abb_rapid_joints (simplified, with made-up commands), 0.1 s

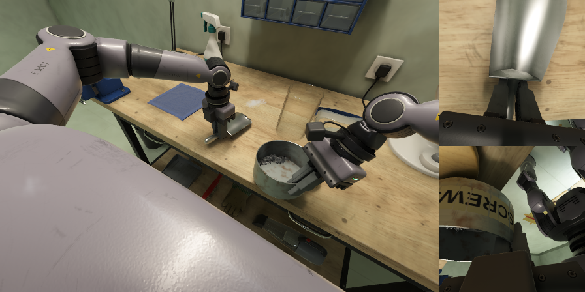R joints 110 12 -122 89 -35 58 -85, 376 12 91, -36 34 -87, -70 -71 1, 8. L joints 94 48 -108 91 -86 73 29, 485 282 26, 1 -4 -100, -21 -98 4, 17. Torso joints 420. Camera 124 44 442, 56 37 -74, 55 -83 0
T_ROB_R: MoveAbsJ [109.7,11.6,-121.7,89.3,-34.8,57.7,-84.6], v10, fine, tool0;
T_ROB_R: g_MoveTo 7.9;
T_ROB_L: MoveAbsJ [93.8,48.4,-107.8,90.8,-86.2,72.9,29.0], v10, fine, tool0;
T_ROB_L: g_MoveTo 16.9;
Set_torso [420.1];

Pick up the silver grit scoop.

T_ROB_R: MoveAbsJ [110.0,11.9,-121.8,90.5,-35.3,56.2,-84.3], v50, fine, tool0;
T_ROB_R: g_MoveTo 0.0;
T_ROB_L: MoveAbsJ [99.1,49.1,-107.1,91.7,-82.4,77.7,28.5], v300, fine, tool0;
T_ROB_L: g_MoveTo 0.0;
